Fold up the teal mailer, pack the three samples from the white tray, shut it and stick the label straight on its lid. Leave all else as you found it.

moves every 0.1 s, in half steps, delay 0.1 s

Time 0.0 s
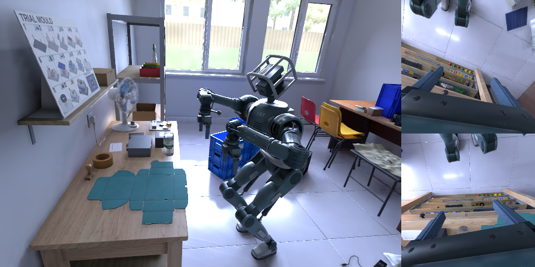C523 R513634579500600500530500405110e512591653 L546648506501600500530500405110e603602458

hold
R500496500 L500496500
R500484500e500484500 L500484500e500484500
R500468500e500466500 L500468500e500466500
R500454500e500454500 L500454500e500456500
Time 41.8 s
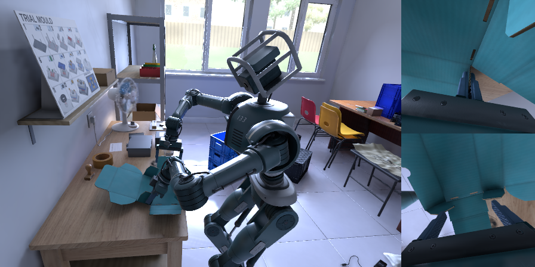C523 R466649514488599498401488491104e494579585 L453669459447585495510500400003e500602391

R527512501e503500503
R538516503e506508508
R541518503e507510510
R541522503
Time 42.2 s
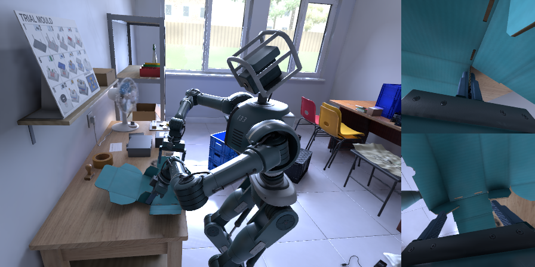C523 R471651514488599499401488490104e495579586 L453669459447585495510500400003e500602391

R540526505
R526524502
R504520501
R487512499
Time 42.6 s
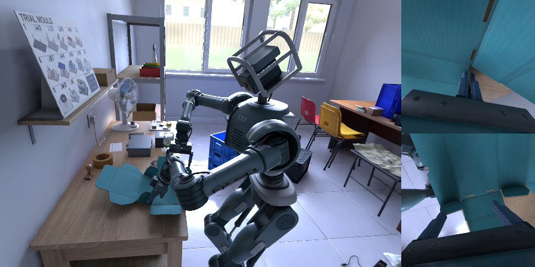C523 R480654515489599499401489490105e496581587 L453669459447585495510500400003e500602391

R476506499
R470502497
R467504499
R467506499
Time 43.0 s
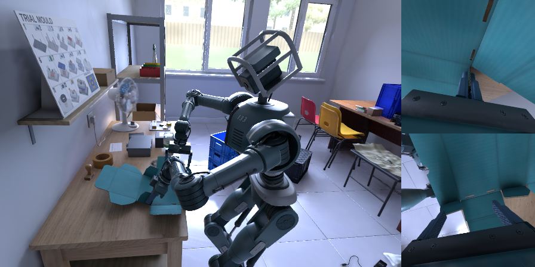C523 R478653515491600499401491490105e495580587 L453669459447585495510500400003e500602391

R466508498
R466512498
R465514500
R466518501
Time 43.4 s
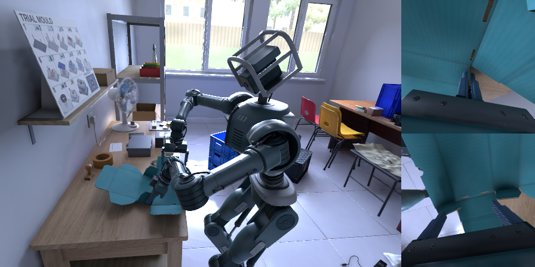C523 R473652514492600499401492490105e494580585 L453669459447585495510500400003e500602391

R469520501
R470524499
R473526499
R479530502502500504500
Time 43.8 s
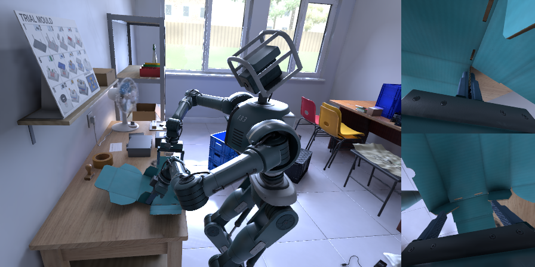C523 R468651513492600499401491490104e493580584 L453669459447585495510500400003e500602391

R487512499500500494500
R496508499501500487500
R499506499501500487500
R500506500501500490500
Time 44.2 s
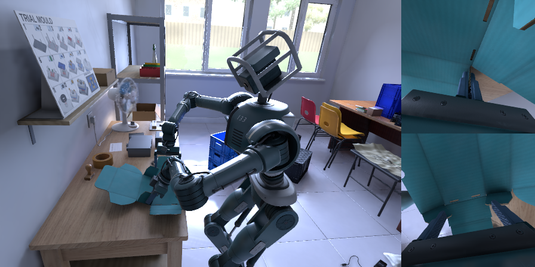C523 R465656513494600499401494490104e492582582 L453669459447585495510500400003e500602391

hold
hold
R500506500 L501508501500500500517
R501498501
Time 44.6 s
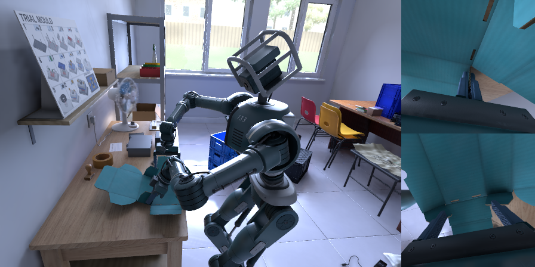C523 R465656513498600500400498490104e491582581 L453669459447585495510500400003e500602391

R499484501498498496485e499486499 L501506501500500497500
R497468500497492494500 L497496500500500489500
R489458497496482493478 L497488500501500476500
R476470496491458489500 L497486500502500469500
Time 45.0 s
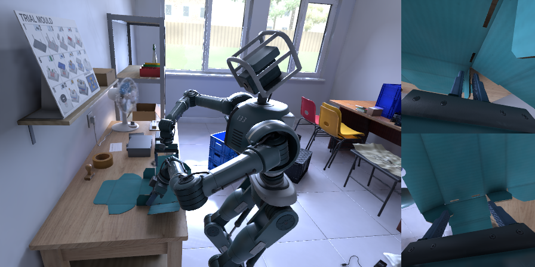C523 R465651513501600499401501486085e492580581 L453669459452588495510499400020e500602391

R464490494488438483487 L500486500502500469500
R462502494487432482500 L500490500503500470500
R464502494485432483490 L500490500504500473503
R466502495485434483500 L500492500504500473500
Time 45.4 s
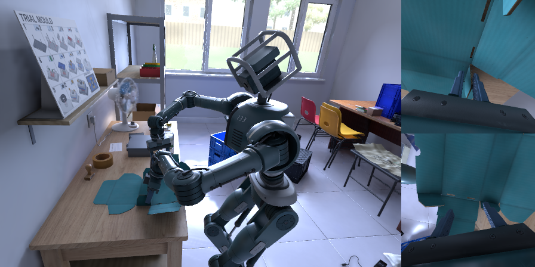C523 R457648512515599493416509446063e490580578 L453667459473596497510499400020e498599393

R466504495485436483490 L501494501504500473500
R465504497485436483500 L500496500502498472500
R466504498485434483490 L501496499501498470500e489494523
R465502497487434485500 L501496499503500467500
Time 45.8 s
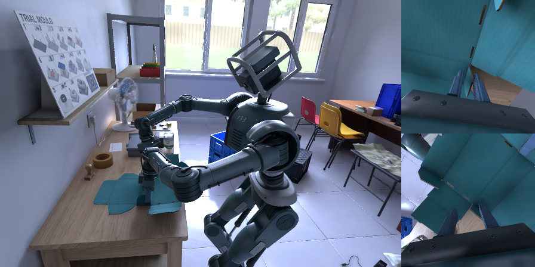C523 R450649511530595493451510413045e485584570 L453665459493600499510499401023e497598396

R465504500487434485491 L500498500505500466500
R467508499485438486500 L500500500503500465500
R476516502487446488496 L500498500502500466500
R492528503493462490500 L500498500503500467500
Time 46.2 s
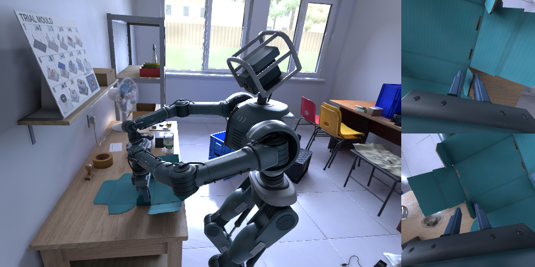C523 R444650511542591501496503400028e481587555 L454665459519598501510499400023e494598402

R506538503497478494497 L500498500502500469500
R520548502 L500498500502500469500
R526552502499498501500 L500496500502500472500
R517536502 L500498500502500483500
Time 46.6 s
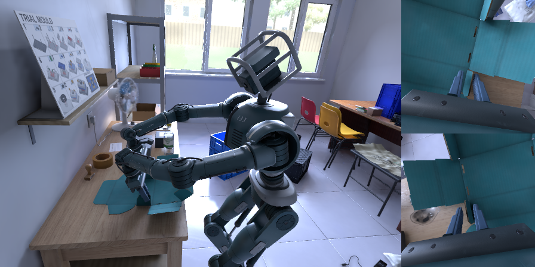C523 R446659511546589505510500400024e481592549 L454664459541591503510499400023e492600413

hold
hold
hold
R486508498500500500495 L482510496499500501495
